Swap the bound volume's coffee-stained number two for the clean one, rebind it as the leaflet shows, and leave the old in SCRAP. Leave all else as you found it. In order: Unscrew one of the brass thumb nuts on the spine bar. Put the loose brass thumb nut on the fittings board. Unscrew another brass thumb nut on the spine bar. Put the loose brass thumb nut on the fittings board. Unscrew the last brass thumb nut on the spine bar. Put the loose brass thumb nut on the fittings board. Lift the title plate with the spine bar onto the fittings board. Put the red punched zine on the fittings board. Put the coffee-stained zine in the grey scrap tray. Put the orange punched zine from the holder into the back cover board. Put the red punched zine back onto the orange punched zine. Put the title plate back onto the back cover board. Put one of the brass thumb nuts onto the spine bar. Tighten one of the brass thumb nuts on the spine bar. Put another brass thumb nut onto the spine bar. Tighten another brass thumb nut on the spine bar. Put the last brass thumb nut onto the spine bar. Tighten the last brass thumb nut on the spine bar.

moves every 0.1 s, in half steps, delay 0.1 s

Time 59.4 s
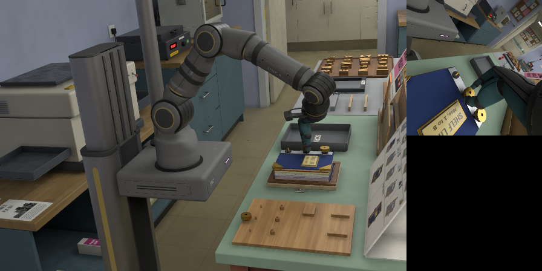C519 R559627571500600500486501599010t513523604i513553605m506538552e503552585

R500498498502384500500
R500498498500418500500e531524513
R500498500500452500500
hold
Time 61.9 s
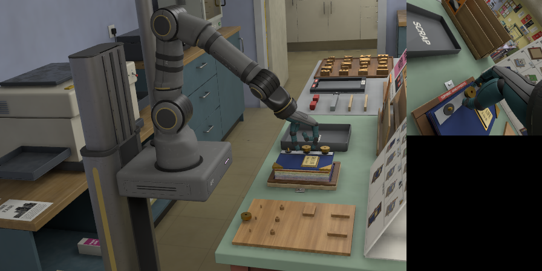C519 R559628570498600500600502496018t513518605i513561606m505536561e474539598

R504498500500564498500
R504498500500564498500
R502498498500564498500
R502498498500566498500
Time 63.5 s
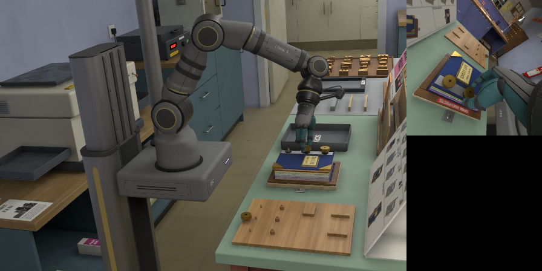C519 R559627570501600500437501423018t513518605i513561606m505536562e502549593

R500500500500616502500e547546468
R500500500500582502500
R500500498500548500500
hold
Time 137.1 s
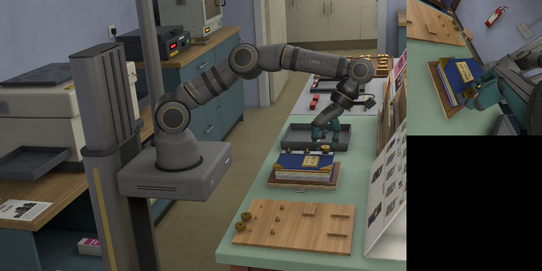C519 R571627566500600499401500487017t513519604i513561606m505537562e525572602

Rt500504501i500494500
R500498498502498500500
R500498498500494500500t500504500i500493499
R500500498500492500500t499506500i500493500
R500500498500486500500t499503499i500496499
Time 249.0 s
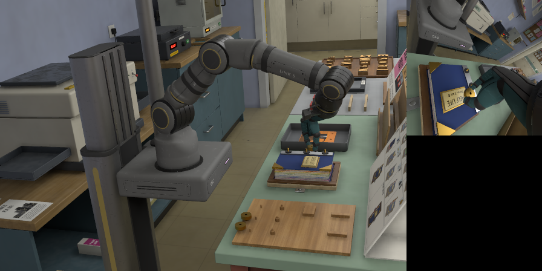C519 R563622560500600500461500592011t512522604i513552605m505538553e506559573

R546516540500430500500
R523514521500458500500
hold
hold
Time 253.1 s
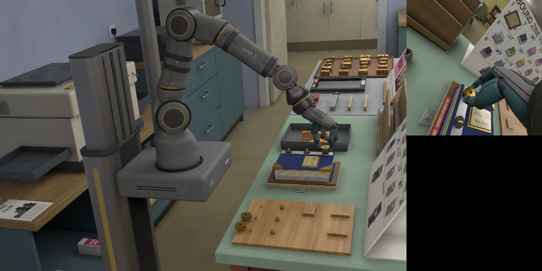C519 R571627565500600502579501438010t513523604i513553606m505538552e484541600

R498500494496624502500
R498500494496640502500
R498500496496646502500
R496502496496648502500
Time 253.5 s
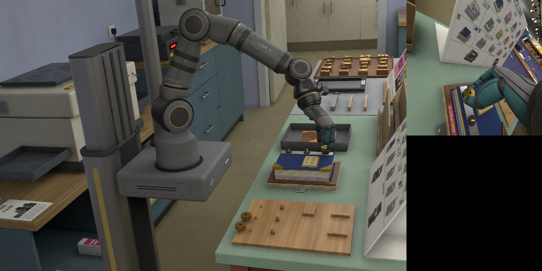C519 R571627565501600502526502403011t514522605i513552605m505538552e492544608

R496502498498648504500
R496502500498648504500
R498502502500648504500
R498502502500648504500
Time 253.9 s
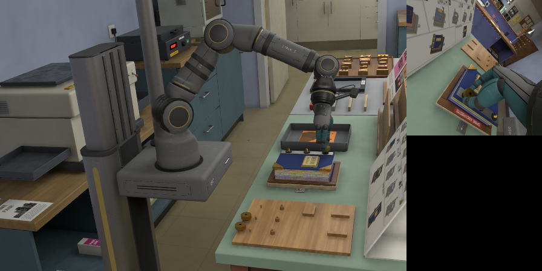C519 R571627565502600500449501414011t513521605i513551605m505538552e509554614

R498502502502640504500
R498502502502618504500
R500502502502588504500
R500502500502552502500
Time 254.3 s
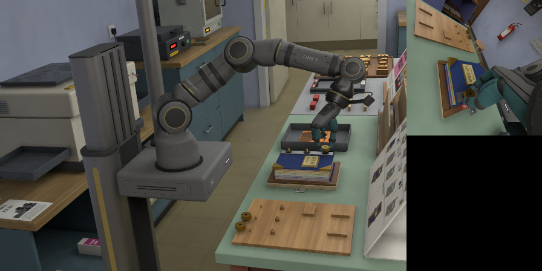C519 R571627565501600499405501470011t512521605i513551605m505538552e522568608

hold
hold
hold
hold
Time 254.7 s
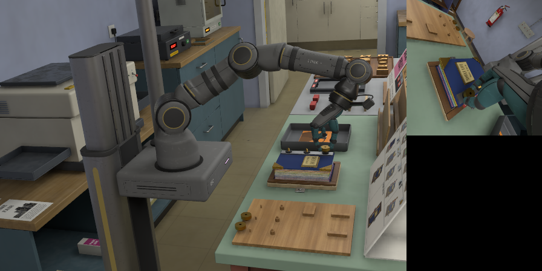C519 R571627566501600500401501486011t512521605i513552605m505538552e525572604

R500500500500484502500t502510498i501492498
R502498500500466502500t500502500i500498500
R502498500500440502500t500499500i500501500
R502498500500418502500t500498500i500501500
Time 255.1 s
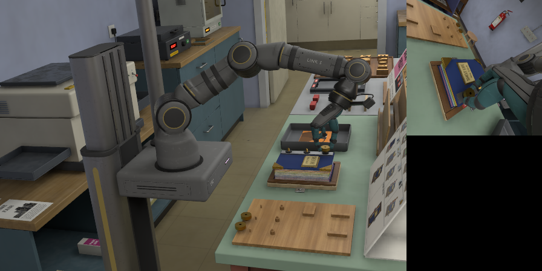C519 R571627566501600500403501477012t513521605i513553606m505538552e524571605

R500498500500394502500i500501500
R500498498500374500500t499497500i500501500
R500498500500362500500t500496500i501506499m500500502
R500498500498356500500t500498500i500506499m500497504
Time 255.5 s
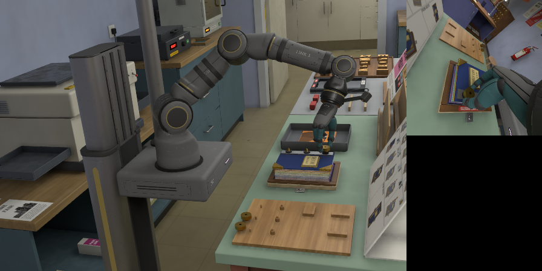C519 R571627565501600500430501429016t512518605i513555606m505538552e518563612

R500500502498354500500t500501500m500500506
R500500500498352500500i500501500m500500505
R500500502500352500500m500500505
R498500502500354500500m500500504
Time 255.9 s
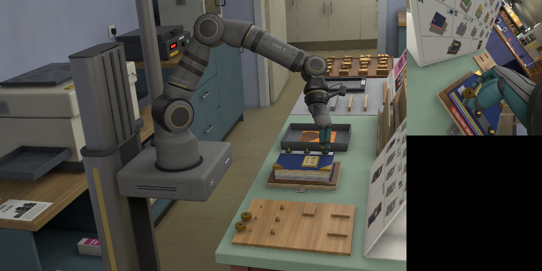C519 R571627565500600500500500400018t512518605i513561605m505537558e502549613

R498500502500362500500
R498502502500370500500
R500500500500384498500m500500501
R500498498500400498500
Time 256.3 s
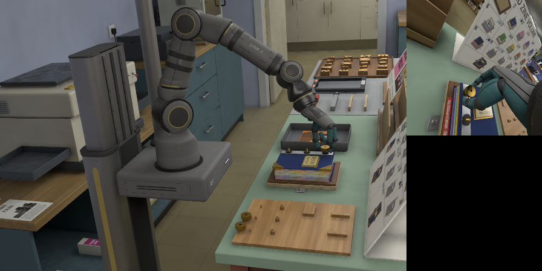C519 R571628566499600501568502427018t512518605i513560605m505537562e487542605

R502494494498414496500e476494457
R502494494498422498500
R500496494498420498500
R502496496500414498500e502506454
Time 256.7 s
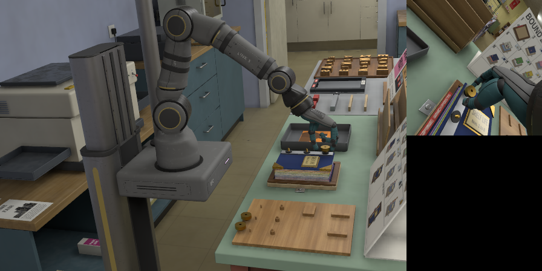C519 R570627566499600500594501467018t512518605i513561605m506537562e483540598

R504496498502406498500
R504496498502394496500
R504496500502378496500
R504496500502364496500e550538416
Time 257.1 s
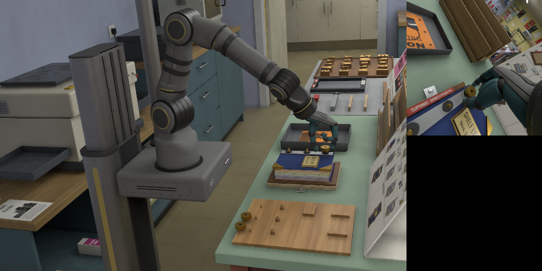C519 R571627566499600499599501517018t512518605i513560605m506537562e484542591

R502498498502356498500
R500500496502354500500
R498500496502354500500
R496502496500354500500
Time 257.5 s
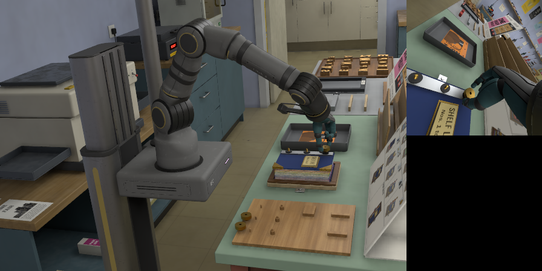C519 R571627566501600500560500580018t512518605i513560605m506537562e493548578

R496502496500354502500
R498502496500356502500
R498502498500356502500
R500502498498368502500
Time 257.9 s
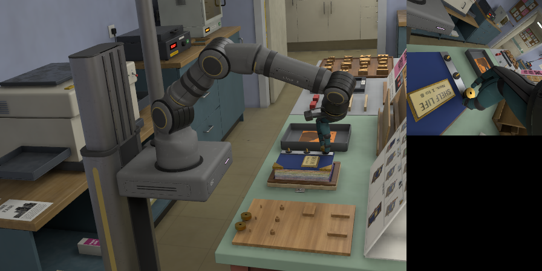C519 R571627566501600500485500599018t512518605i513560605m506537562e505561570

R498502500498384502500
R500500500498418502500
R500500500498452502500
hold
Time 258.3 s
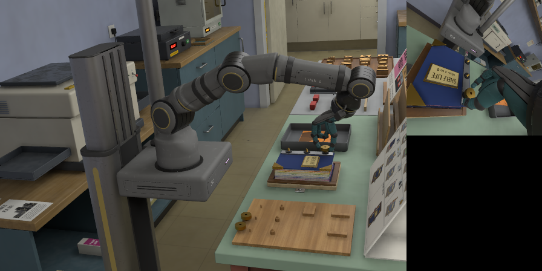C519 R571627566501600501432500574018t512518605i513560605m506537562e516572571

hold
hold
hold
Rt501505500i500496500
R500500500500502500500t501506500i500495500
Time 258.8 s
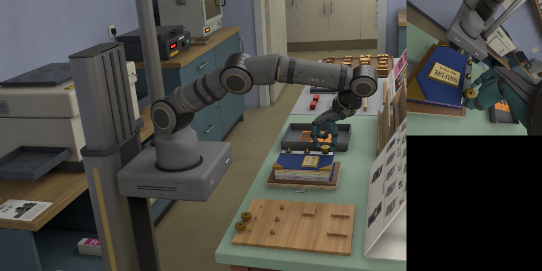C519 R571627566500600500429500570018t512518605i513560605m506537562e518573572

R502500500500504500500t500506500
R502500500500508500500t500501500i500495500
R502500500500514500500i500495500
R500500500500522500500t500505499i500496499
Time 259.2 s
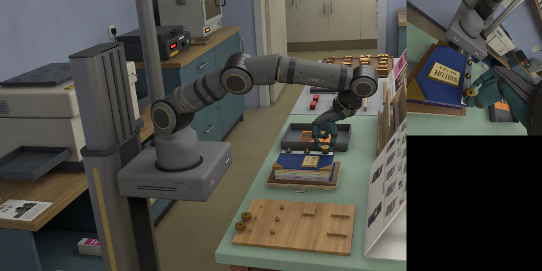C519 R571627566500600500430500571012t513522605i513556606m506537562e518573572

R502500500500542500500t501511497i501492497m500500498
R502500500500566500500t501516495i502487495m500500497
R500498500500598500500
R500498500500626500500t501514496m500500497
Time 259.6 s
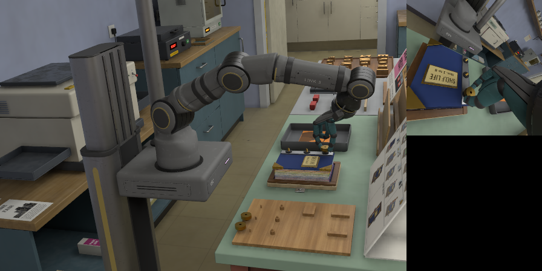C519 R571627566500600500444500583009t513524604i513555605m506537561e515571571

R500498500502644500500m500500497
R500498500502652498500
R500498498502654498500
R500498498500656500500m500500497
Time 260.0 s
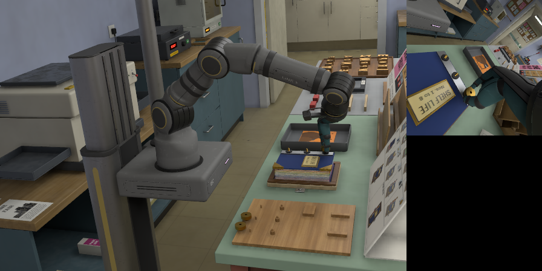C519 R571627566500600500511500599009t513524604i513554605m506537557e503559570

R500498498500656500500
R498498498500654500500
R498500498500650498500m500501498
R498500498500646500500
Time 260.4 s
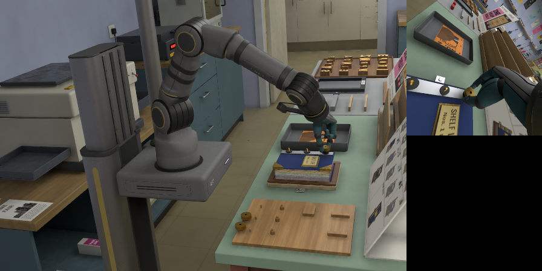C519 R571627566499600500582501558009t512524604i513554605m506537555e490546581

R498500496500628500500
R498498496498606498500
R500498498498588498500e492492552
R502498500498578498500
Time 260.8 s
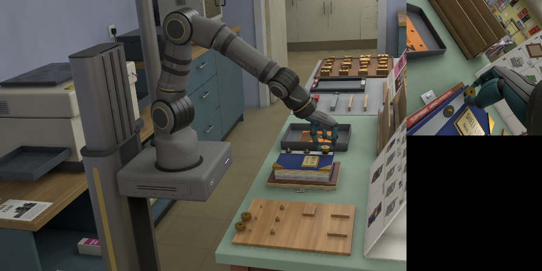C519 R571627566498600501599502489009t512525604i513555605m506538553e483541592

R502500500500578498500e510500546
R502500498498582498500
R502498498498586500500
R502498496496594500500t504512496
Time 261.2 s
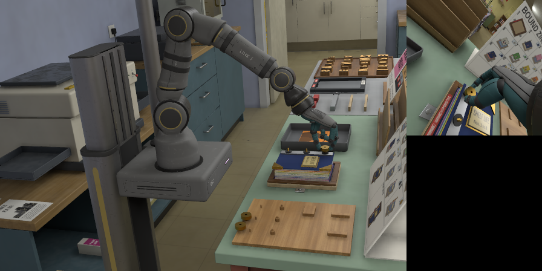C519 R571627566500600502586501449009t512525604i513556605m506538553e484541599

R502498496496614502500
R502498496496632502500
R502498496496648502500
R502498498496654502500
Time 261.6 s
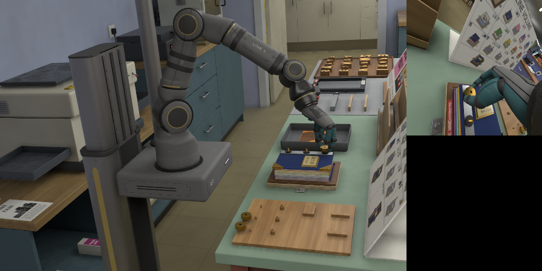C519 R571627566500600502545502411010t514524604i513555605m506538553e490543606

R502498498496656502500
R502500500498656502500
R500500500500654502500t501515496
R500502500500648502500
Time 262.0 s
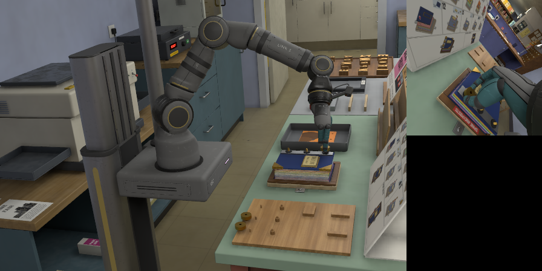C519 R571627566501600500464501407010t513523604i513554605m506538553e507553612

R500500502502626504500
R500500502502604504500
R500500500502588504500
R500500500502574502500
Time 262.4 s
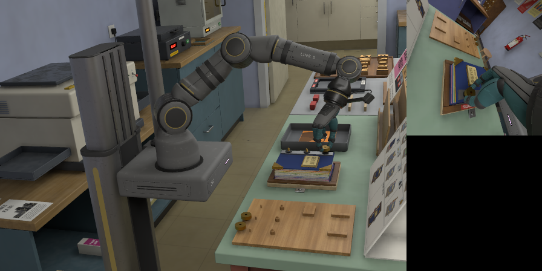C519 R571627566501600499411501454010t512524604i513555605m506538553e521566608

R500500500502550502500
hold
hold
hold
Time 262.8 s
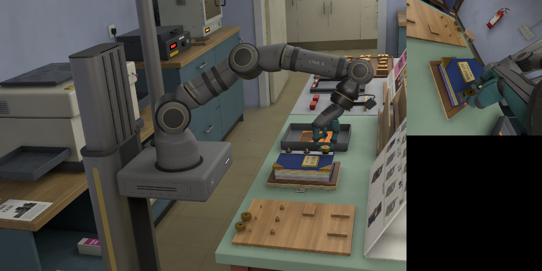C519 R571627566500600500401500485009t512524604i513555605m506538553e525572602

hold
R498498498500486500500t503512497i501488497
R498498498500468500500t501505499i500495499
R498498500500440500500t499500500i500501500
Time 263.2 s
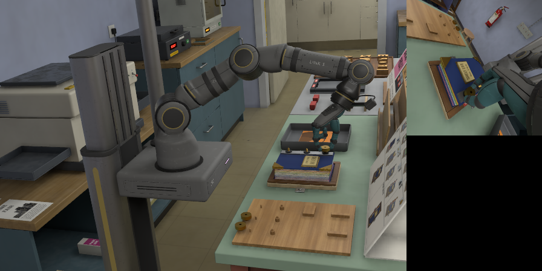C519 R571627566500600500401500485010t513524604i513555605m506538553e525572602

R500500500500418500500t499499500
R500500500500394500500t499499500i501502500
R500498500500374500500t499498500i500502500
R498498500500362500500t499497500i500503500
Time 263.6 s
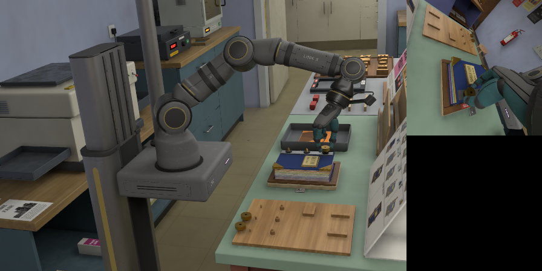C519 R571627566500600500414500450013t513522605i513557605m506538553e520566608

R498498500500356500500
R498500500498354500500i501500500
R500500500498352500500t500498500i500499500m500499504
R500500502500352500500i499500500m500500505
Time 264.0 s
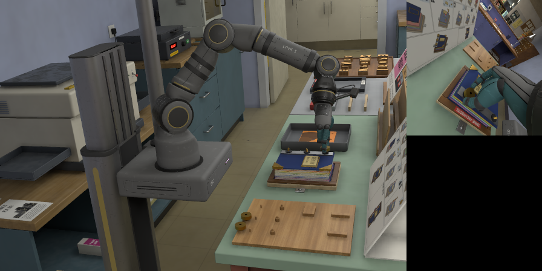C519 R571627565500600500471500404016t512520605i513560605m506538553e506552612

R500500502500354500500i499501500m500500505
R500500502500360500500m500500504
R498500502502368498500m500499504
R498500500500382498500
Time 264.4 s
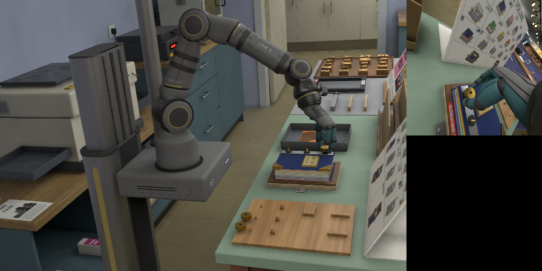C519 R571627566499600500547501412018t512518605i513560605m506537559e491543606

R500496498500400498500
R500496496498414496500m500500501e476494457
R502496494500420498500
R500496494500418498500
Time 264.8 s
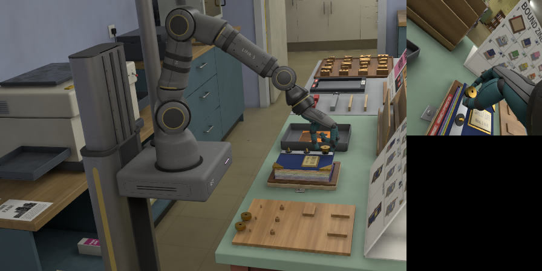C519 R571628567499600500588501453017t512518605i513560605m506536561e484541599

R502496496500412498500e500506446
R504496498502408496500
R504496498502396496500
R504494498504380496500
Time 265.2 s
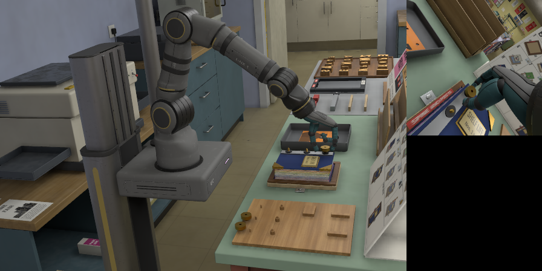C519 R571628566498600499600502496017t512518605i513560605m506536562e483541592

R504496500504366498500
R502496498504358498500
R500498498502354498500
R500500498502354500500
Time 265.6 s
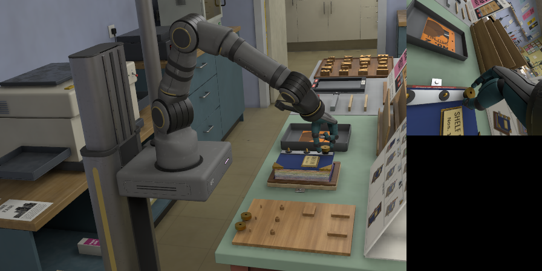C519 R571627566500600499581501559017t512518605i513560605m506536562e489546580

R498502496502354500500
R498502496500354502500
R498502496500356502500
R498500498500356502500
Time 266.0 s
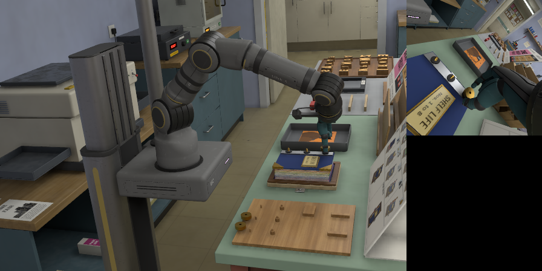C519 R571627566501600500515500599017t512518605i513560605m506536562e501558569

R500502498500368502500
R500500500500384502500
R500500500498418502500
R500500502498452502500
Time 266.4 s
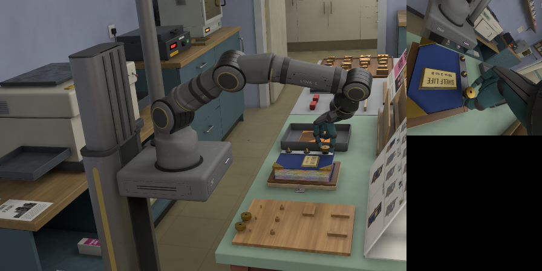C519 R571627566501600501445500583017t512518605i513560605m506536562e514571569

hold
R500500500
hold
hold
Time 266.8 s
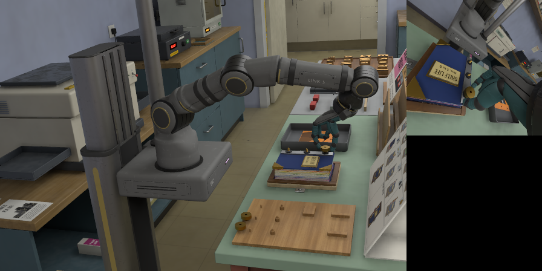C519 R571627566500600500429500570017t512518605i513560605m506536562e518574571

Rt500502500i500499500
R498498500500502500500t500506500i500495500
R498498500500504500500
R498498500500508500500t500505500i500495500
R498500498500514500500t500501500i500499500
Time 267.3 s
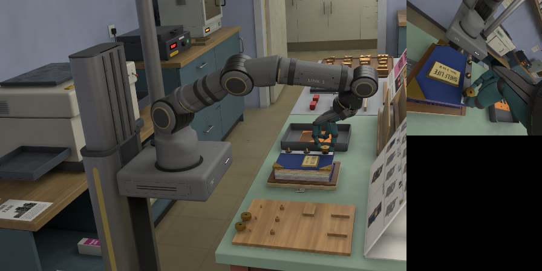C519 R571627566500600500429500571012t512522605i513557605m506536562e517574571

R500500498500522500500t501506498i501494498
R500500498500542500500t502512497i502490497m500500498
R500500500500566500500t502514496i502486496m500500497
R498498500500598500500
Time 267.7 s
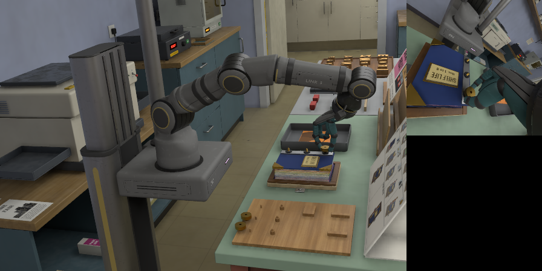C519 R571627566500600500440500580010t512523604i513556605m506536561e516573570

R498498500502626500500t502513496m500500497
R500498500502644500500m500500497
R500498498502652500500
R500498498502656500500m500500497
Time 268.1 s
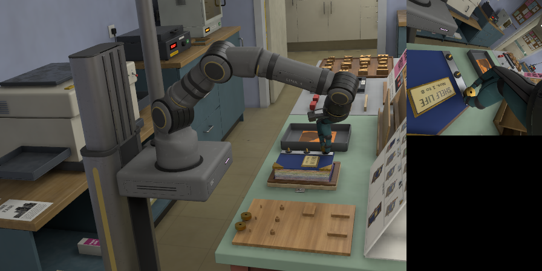C519 R571627566500600500500500600010t512523604i513555605m506536557e506563568

R498498498500656498500
R498498498500656498500
R498500498500656500500t502514496m500501498
R498500498500652500500
